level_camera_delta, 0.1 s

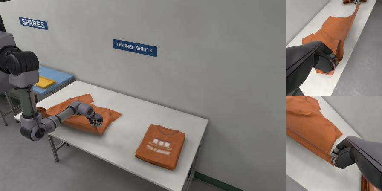R -327 960 1107, -3 100 -10, 32 10 94, 0, tips 15 46 121, 22 59 125, 5 59 125, -11 54 121, -30 55 109. L -831 899 1262, -12 94 -32, -86 -26 -43, 0, tips 16 -49 120, 21 -58 126, 5 -58 126, -11 -52 121, -29 -53 109. Base. Camera 1900, 1 53 85, 100 -2 0

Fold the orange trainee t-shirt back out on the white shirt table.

R498513486499502502500t503521489i499484494m500492496r500500500l500500500 L500511490499500501500t503483491i498518492m500509496r500500500l500500500
